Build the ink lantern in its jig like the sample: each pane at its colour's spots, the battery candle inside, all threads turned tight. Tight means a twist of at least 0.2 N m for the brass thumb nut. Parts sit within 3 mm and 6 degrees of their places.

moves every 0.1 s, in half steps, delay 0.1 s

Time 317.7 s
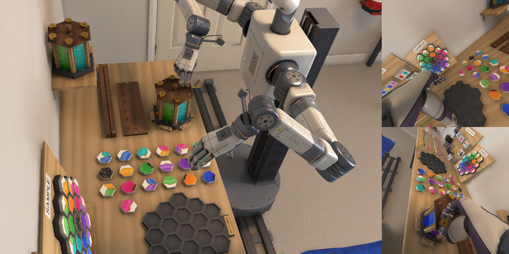C548 R522759545500600500464500407016t515532624i524562624m506564624r490543556l478542551e509710649 L537722422500600500598500521096t515512623i521394624m504394625r487393622l472396602e628720425

R494500500500536500500
R494500500500542500500
R494498500501528502500
R494498500501512502500t510528488
hold
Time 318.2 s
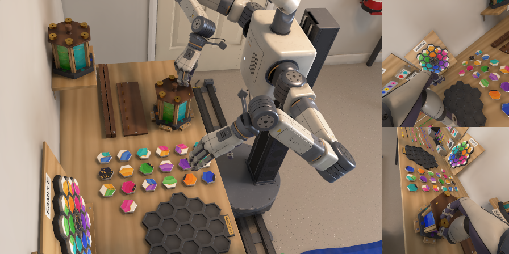C548 R522759545500600500446500416016t513532624i524561624m507564625r490543556l478542551e508708646 L537722422500600500598500521096t515512623i521394624m504394625r487393622l472396602e628720425

hold
Rt509522492i498492497m499489495
R494500500t503508498i499497499m500496498
Rt500499500i500501500m500501500
Rt500497500i500503500m500503500
Rt501496500i500505500m500505500
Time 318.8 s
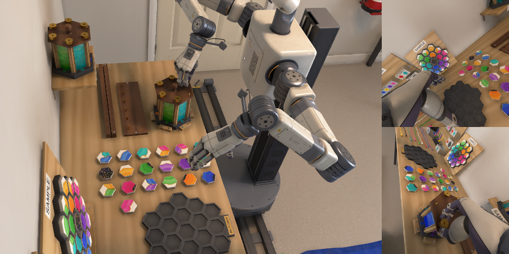C548 R522759545500600500445500416020t512529624i524563625m506565625r490543556l478542551e508708645 L537722422500600500598500521096t515512623i521394624m504394625r487393622l472396602e628720425

Rt502494500i500507500r500498504l501498503
Rt503494500r500499503l500499503
Rt502497501i500503501r500498507l500499504
Rr500500504l500499502
Rt500501500r500499503l501498504
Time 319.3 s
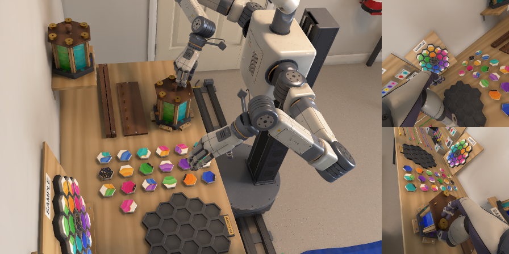C548 R521759545500600500444500417032t515523624i524570625m506570625r490541561l478541555e508708645 L536722422500600500598500521096t515512623i521394624m504394625r487393622l472396602e628720425

R500498500r500500502
R500484500m500500501r500500502l501499504
R498468501t500498500i500503500m500502501r500500502l500500502
R488464507500504500500r500500502
R471468513500508500500t500498500m500502500
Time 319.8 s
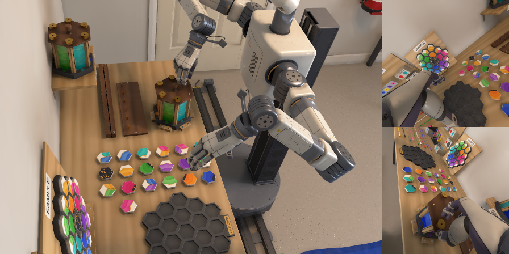C548 R521755546500600500444500417033t515523624i524571625m507571626r490541565l479539559e508706646 L536723422500600500598500521096t515512623i521394624m504394625r487393622l472396602e628720425

R440480528500512500500r500499501
R411492541500514500500e521508554
R395508549500516500500e522518556
R391520551500516500500e519526550
R390532549500516500500e515530539
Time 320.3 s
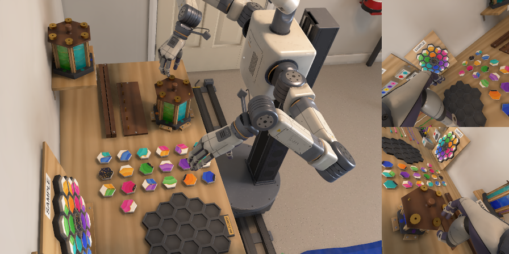C548 R502752554500600500435500424036t515522624i524573625m507572626r490540566l478539559e512707655 L536722422500600500598500521096t515512623i521394624m504394625r487393622l472396602e628720425

R393540546500516500500
R397548544500516500500
R397554544500516500500
R401556543501516502500
R400558541501516502500
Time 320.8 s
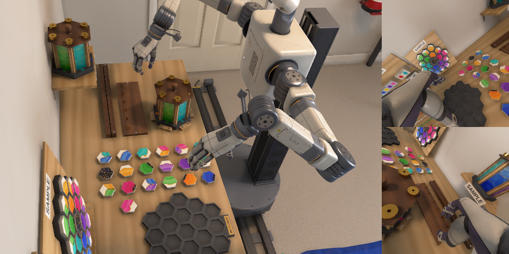C548 R476763565501600500426501433036t515522624i524573625m507572626r490540566l478539559e515715662 L536722422500600500598500521096t515512623i521394624m504394625r487393622l472396602e628720425

R400556536501516502500e496520495
R395556534501516502500 Le498502501
R393550533501514502500
R392546531498514501500
R391544529498514501500
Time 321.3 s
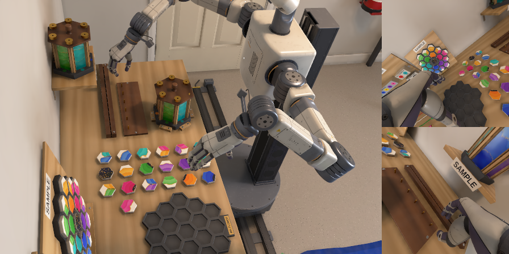C548 R450777574500600501418501443036t515522624i524573625m507572626r490540566l478539559e513720660 L536722422500600500598500521096t515512623i521394624m504394625r487393622l472396602e628720425

R388538526499514503500
R389534524501512502500
R393530522501510502500
R407524519500508500500
R424518514501506502500
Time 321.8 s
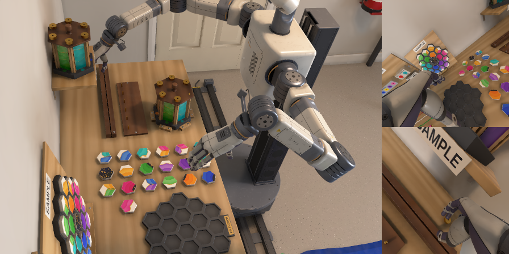C548 R426786580501600500413501451036t515522624i524573625m507572626r490540566l478539559e507728647 L536723422500600500598500521096t515512623i521394624m504394625r487393622l472396602e628720425

R448512509501504502500
R465506505
R484502502
R493500498
hold
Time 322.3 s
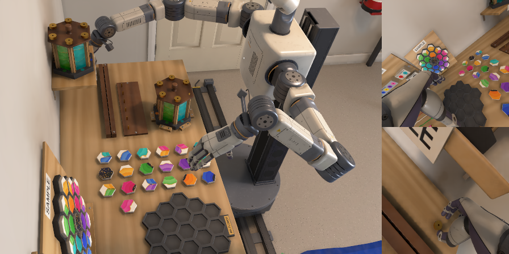C548 R413789583500600501411500454036t515522624i524573625m507572626r490540566l478539559e504731636 L536723422500600500598500521096t515512623i521394624m504394625r487393622l472396602e628720425

R500500500
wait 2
R500510500
R500520500
R500528500
R500530500e500508496
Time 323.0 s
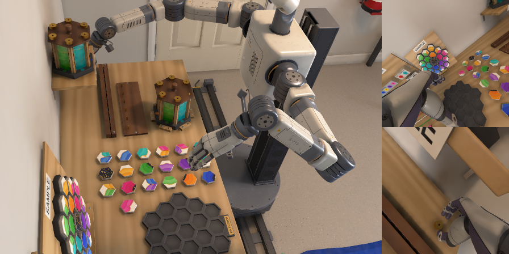C548 R413790583500600501411500454036t515522624i524573625m507572626r490540566l478539559e504732636 L537722422500600500598500521096t515512623i521394624m504394625r487393622l472396602e628720425

R502526499
R502518499t500506500i500494500m500494500
Rt500502500i499498500m500499500
R500504500t501506499i499497499m500497499r500500499l501500499
Rt500504500i500495500m500494500r500500501l501500500
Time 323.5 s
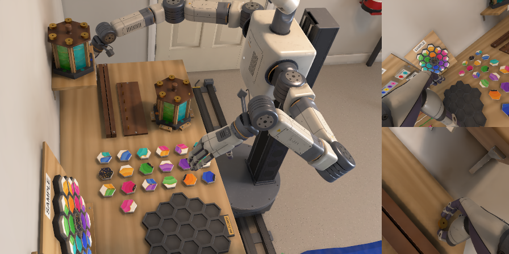C548 R413796583500600501411500454029t515525624i524569625m507569626r490540566l478539559e504734635 L536722422500600500598500521096t515512623i521394624m504394625r487393622l472396602e628720425

Ri500495500m500495500
Rm500495500r500500501l500500501
Rt500503500i500495500m500496500
Rt500501500i500499500m500499500
Rt501505499i500498499m500497499r500500498l500500499
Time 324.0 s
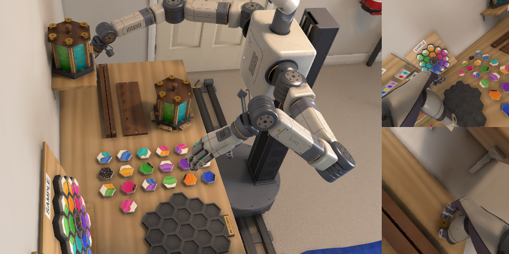C548 R413796583500600501411500454021t515528624i524565625m507564626r490540566l479539560e504734635 L536723422500600500598500521096t515512623i521394624m504394625r487393622l472396602e628720425

Rt501510497i499497499m499496498r500500497l501500497
R500498500t501511497i499496499
R500486500t501511497i499494499m500494498r500500497l501501497
R504472500498498501500m500494498r500500497l501500497
R521460498498484501500
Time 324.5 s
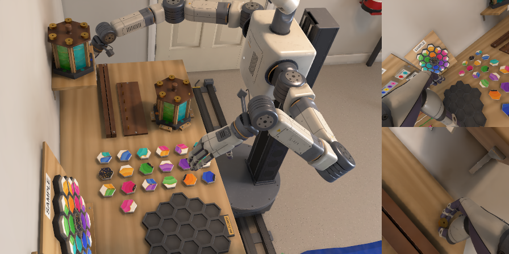C548 R413795583500600501411500454019t515530624i524564625m506564625r490540563l479539557e504734635 L536723422500600500598500521096t515512623i521394624m504394625r487393622l472396602e628720425

R544454498500468500500r500500497l500500498
R575452495500454500500
R599452490499448498500t500510497r500501497l500500498e526482578
R613454486499446498500e530484576
R614456484499446498500r500501498l500501498e530484566
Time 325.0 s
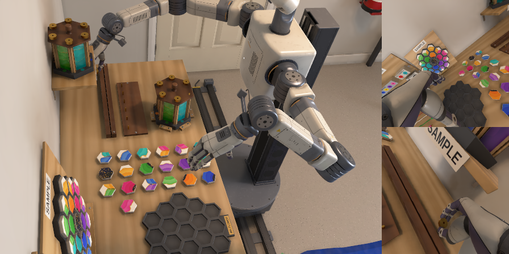C548 R426784582500600500427500432018t515530624i524563626m506563625r490540559l479539554e508730649 L536722422500600500598500521096t515512623i521394624m504394625r487393622l472396602e628720425

R616458483499446498500
R612454480499448498500r500501498
R611450476499448498500
R610446475499446498500l500501499
R607446472499446498500r499501499e508480514
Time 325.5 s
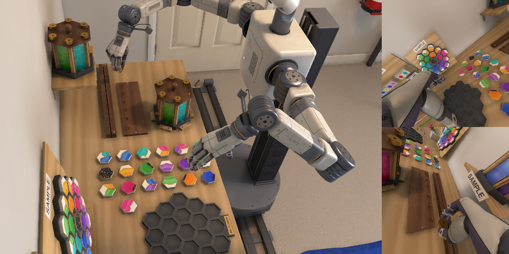C548 R454773577499600500464500407018t515530624i524563625m506563625r490541557l478540552e514727662 L536722422500600500598500521096t515512623i521394624m504394625r487393622l472396602e628720425

R607444467501444497500e501480502
R606446463502444499500e495482493
R604446458499444498500e487490484
R602450452499442498500e482488470
R601454446499440498500e475488456
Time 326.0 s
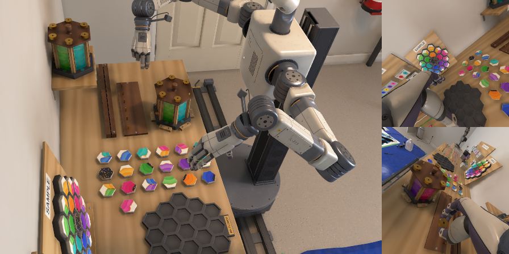C548 R480760569499600500510500400018t515530624i524563625m506563625r490542556l478541551e515723663 L536722422500600500598500521096t515512623i521394624m504394625r487393622l472396602e628720425

R600460436501440497500e469486443 Le498502501
R597468430501440497500e466486428
R592478422502442499500
R587486415500444500500
R579494411499448498500
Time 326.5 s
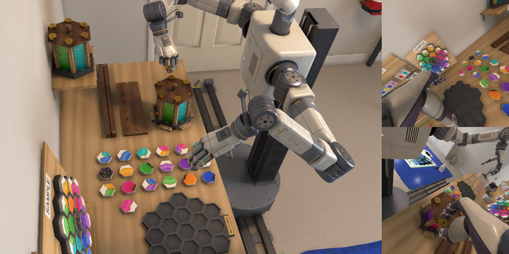C548 R505751554499600501557501418018t515530624i524563625m506563625r490542556l478541551e508720648 L536723422500600500598500521096t515512623i521394624m504394625r487393622l472396602e628721425

R573500412499454498500e475500390
R560504421499464498500e483498401
R548506436500474500500e491496422
R532506455500484500500e496498446
R521502471498492501500
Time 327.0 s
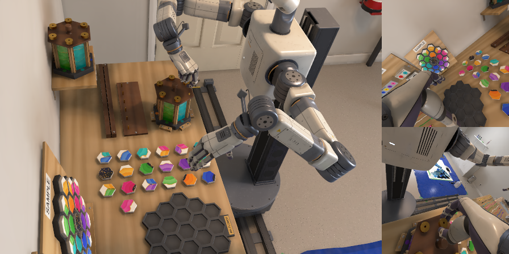C548 R522751534500600501582500443018t515530624i524563625m506563625r490542556l478541551e502720624 L537723422500600500598500521096t515512623i521394624m504394625r487393622l472396602e628720425

R509500486
hold
hold
hold
hold
R501510502
